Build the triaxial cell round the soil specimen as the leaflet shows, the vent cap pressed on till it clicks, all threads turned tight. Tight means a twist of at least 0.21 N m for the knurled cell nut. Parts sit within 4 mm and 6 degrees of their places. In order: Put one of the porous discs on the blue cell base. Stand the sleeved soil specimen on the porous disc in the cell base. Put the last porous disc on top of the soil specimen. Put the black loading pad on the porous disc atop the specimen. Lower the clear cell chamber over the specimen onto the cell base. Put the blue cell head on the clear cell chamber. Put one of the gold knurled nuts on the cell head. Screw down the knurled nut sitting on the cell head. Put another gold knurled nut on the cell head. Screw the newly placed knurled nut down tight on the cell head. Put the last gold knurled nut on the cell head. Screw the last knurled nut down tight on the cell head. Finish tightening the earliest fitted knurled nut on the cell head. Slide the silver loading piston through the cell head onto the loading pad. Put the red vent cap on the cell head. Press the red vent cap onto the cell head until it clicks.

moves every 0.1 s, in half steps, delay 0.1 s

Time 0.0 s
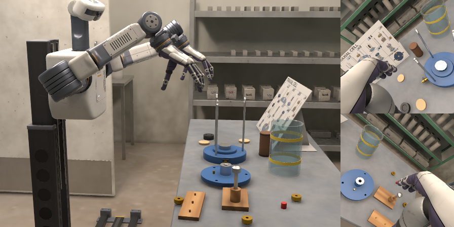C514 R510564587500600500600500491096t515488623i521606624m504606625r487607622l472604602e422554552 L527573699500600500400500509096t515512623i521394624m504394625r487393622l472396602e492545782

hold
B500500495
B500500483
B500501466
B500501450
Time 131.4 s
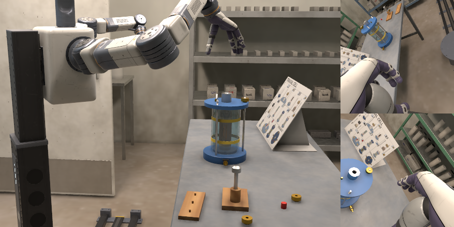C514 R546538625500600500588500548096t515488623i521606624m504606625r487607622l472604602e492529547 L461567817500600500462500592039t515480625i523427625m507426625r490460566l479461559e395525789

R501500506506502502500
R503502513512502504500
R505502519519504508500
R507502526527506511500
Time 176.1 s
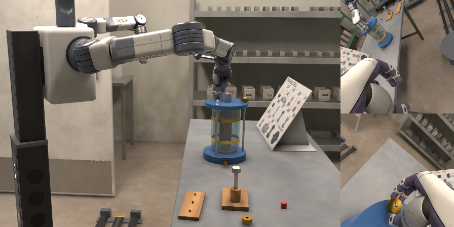C514 R548588683500600500513500599022t514527624i524566625m506564625r491541558l479540553e515526587 L461567817500600500462500592039t515480625i523427625m507426625r490460566l479461559e395524789

R499498502501574498500
R497498500500574500500t503511497r500502499l500501499e485440522
R497500500500572500500e495472519
R497500503500572500500e505504517
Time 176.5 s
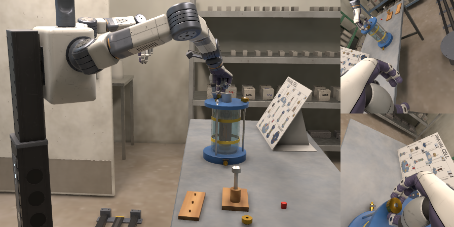C514 R548588683499600500557501582022t514527624i524566625m505564625r490542556l478541551e511513588 L461568817500600500462500592039t515480625i523427625m507426625r490460566l479461559e395524789

R497500503500584500500e515528523
R499498504498602499500
R500498503498620499500
R499498504498626499500
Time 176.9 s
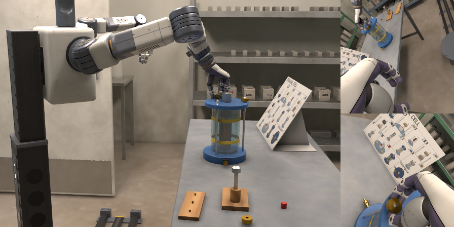C514 R548588683499600500589501546022t514527624i524565625m505563625r490543556l478542550e513515592 L461567816500600500462500592039t515480625i523427625m507426625r490460566l479461559e395524789

R499498504498626499500e503492615
R500498503498626499500
R500498503498626499500e494510616
R500500503498628499500e489516612
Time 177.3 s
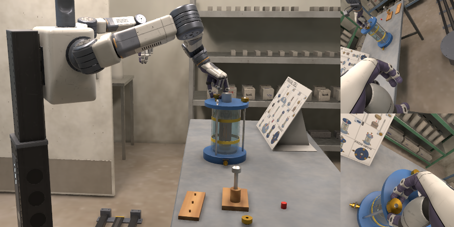C514 R548588683500600501591501458022t514526624i524565625m505563625r490543556l478542550e514514612 L461567817500600500462500592039t515480625i523427625m507426625r490460566l479461559e395524789

R502498504497628500500t505512498i498495499m501496499
R503498503499626502500e488534595
R503500503499626502500
R502500501500626500500
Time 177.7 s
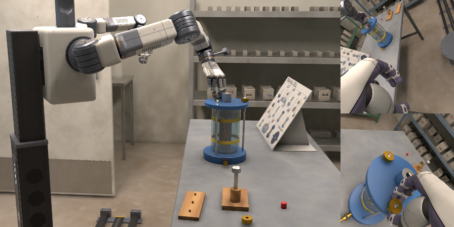C514 R548588683500600500541500409022t514527624i523565625m506564626r490543556l478542550e512518631 L461567817500600500462500592039t515480625i523427625m507426625r490460566l479461559e395524789

R502500501500614500500e489548558
R502500501499590502500e484528549
R502500501499558502500e486512537
R502500501500530500500
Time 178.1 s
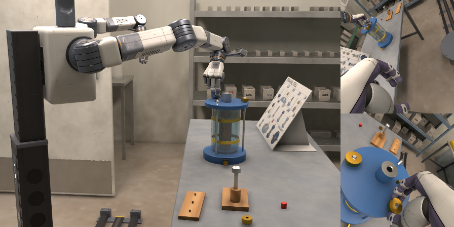C514 R548588683500600500465500406022t515527624i523565625m506565626r490543556l478542550e510526642 L461568817500600500462500592039t515480625i523427625m507426625r490460566l479461559e395524789

hold
hold
hold
R503500500502494501500t502507498i500496499m500495498
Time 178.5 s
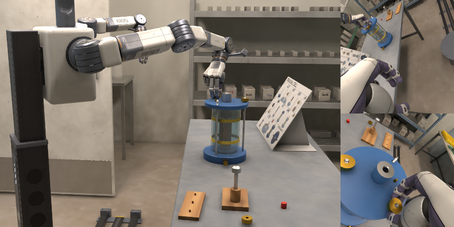C514 R548588683501600500458500409022t515528624i523565625m506565626r490543556l478542550e509527644 L461567817500600500462500592039t515480625i523427625m507426625r490460566l479461559e395524789

R503500500502488501500t500502500i500499500m500499500
R503500500502466501500t500499500i500501500m500501500
R503500500500442500500t500497500i499503500m500504500e499464482
R501500498500412500500t500495500i500505500m500507500
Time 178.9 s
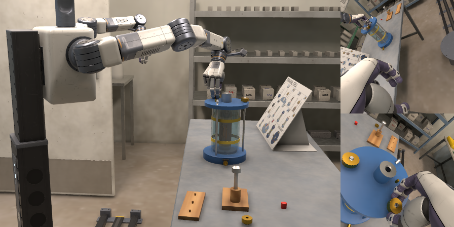C514 R548588683500600500470500405025t515526625i523567626m506566626r490543556l478542550e509525643 L461567817500600500462500592039t515480625i523427625m507426625r490460566l479461559e395524789

R500500500500394500500t500495500i500506500m500506500r500499502l500499501
R499500502499382502500t500497500i501502500r500498506l501498505e504442441
R500500500499380502500t500499500m500502500r500498505l500498504
R498500499500380500500i500499500m500501499r500498504l501499506
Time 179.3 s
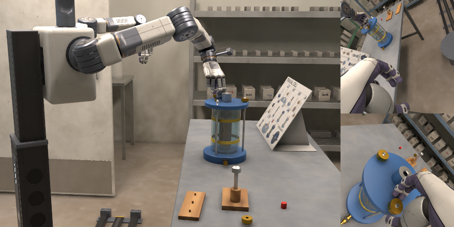C514 R548588683500600500537500407035t515522625i524572625m506572626r490541559l478540553e510516635 L461568817500600500462500592039t515480625i523427625m507426625r490460566l479461559e395524789

R498500499500384500500t500507500i500495500m500494499r500499506l500499505e515480404
R498500499500394500500t500506500i500495500
R500500500500408500500t500506500i500495500
R500500500500434500500t499500500i500494500m500496501
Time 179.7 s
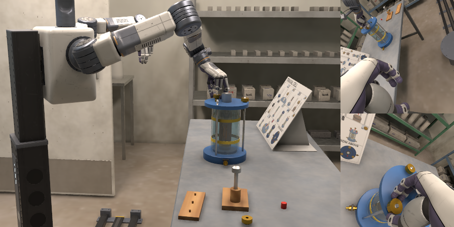C514 R548588683500600500590500456026t516526625i524567625m506567625r490540566l478539559e512510619 L461568817500600500462500592039t515480625i523427625m507426625r490460566l479461559e395524789

R500500500500458500500i500495500m500496501
R500500500500478500500t499503499i500499500m501500500
R500500500502492501500t500509498i499498499m500499499r500500499
R499500502502512501500t501514497i499496498m500498498r500500497l501501498e497496513
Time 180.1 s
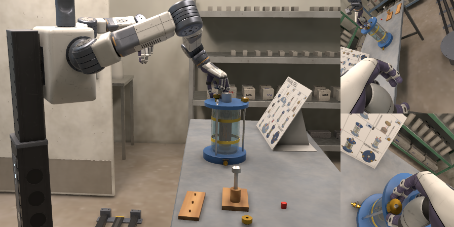C514 R548588683500600500598500481025t515525625i524565626m506565626r490540566l478539559e513510610 L461567817500600500462500592039t515480625i523427625m507426625r490460566l479461559e395524789

R500500500500534500500t501514497i499494498m499495498
R502500501500566500500r500500497l501501497
R503500500500592500500i499493498m500494498r500500497e496514579
R503500500500608500500r500500497l500500498
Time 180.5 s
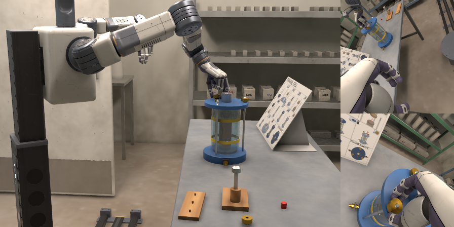C514 R548588683500600500589500455023t514528624i524565625m506566625r490540563l479540557e513510615 L461567817500600500462500592039t515480625i523427625m507426625r490460566l479461559e395525789

R501500498498614499500t504513497r500500497l500500498
R500500500500614500500e492536581
R500500500499614502500t507513497i499495499r500501497l500501498
R500500500499612502500
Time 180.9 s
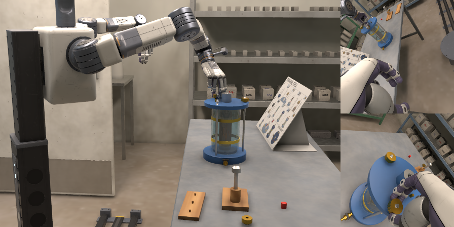C514 R548588683500600500545500411022t511528624i524564625m507566625r490540560l479540554e511516631 L461568817500600500462500592039t515480625i523427625m507426625r490460566l479461559e395525789

R498500499500610500500
R500500500500594500500r500501498l500501498e493544543
R501500498500574500500e491526534
R500500500500542500500
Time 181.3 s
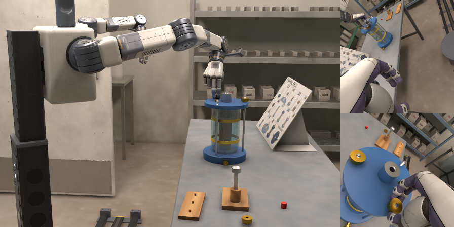C514 R548588683500600500477500403022t515528625i524565626m507566625r490541558l478541553e510525641 L461568817500600500462500592039t515480625i523427625m507426625r490460566l479461559e395524789

Rt505512497i498493498r499501499
R500500500500504500500
hold
hold
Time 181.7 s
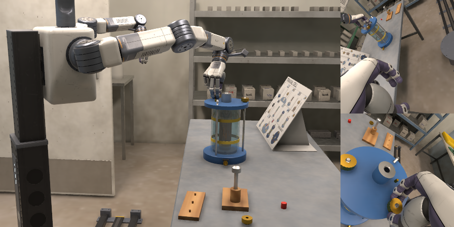C514 R548588683500600500459500409022t514528625i524565625m507566625r490542556l478542551e509527644 L461568817500600500462500592039t515480625i523427625m507426625r490460566l479461559e395525789

hold
R500500500500496500500t503506499i499497499m500497499
R500500500500488500500t499500500i500499500m500500501
R500500500500466500500t500498500i500502500m500502500
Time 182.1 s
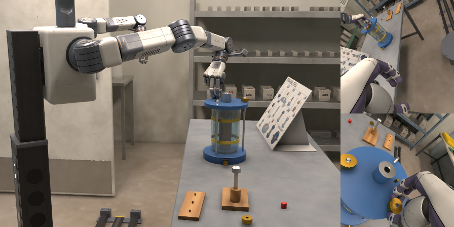C514 R548588683500600500460500408023t515527625i524565625m507566625r490542556l478542551e509527644 L461568817500600500462500592039t515480625i523427625m507426625r490460566l479461559e395525789

R500500500500442500500t500496500i500504500m500504500e501464480
R500500500500416500500t500495499i500506499m500506499r500499502l500499501
R500500500500402500500t500496500i500505500r501497503l500500503
R500500500500392500500m500502500r500499506l500499504e504446444
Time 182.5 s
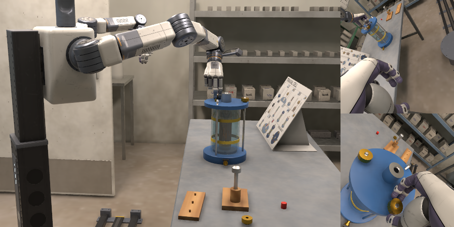C514 R548588683500600500500500400032t514523624i524570625m507571625r490541557l478541552e510521641 L461568817500600500462500592039t515480625i523427625m507426625r490460566l479461559e395524789

R500498500500390500500i500501500r500499504
R501498498500390500500t501501500m500499500r500500503l501497504e504450428
R498500499500390500500r500500502l501498503e513476413
R498502499500390500500r500500502l501499503
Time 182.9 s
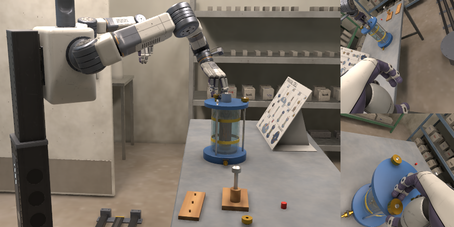C514 R548588683500600500565500424035t515522625i524572625m506572625r490540562l478539557e510512630 L461567817500600500462500592039t515480625i523427625m507426625r490460566l479461559e395525789

R498502499502390501500r500500502
R500498500502390501500r500500502l500500502
R500498500500394500500t500505500i499496500m500495500r500500502e503500400
R500500500501420498500
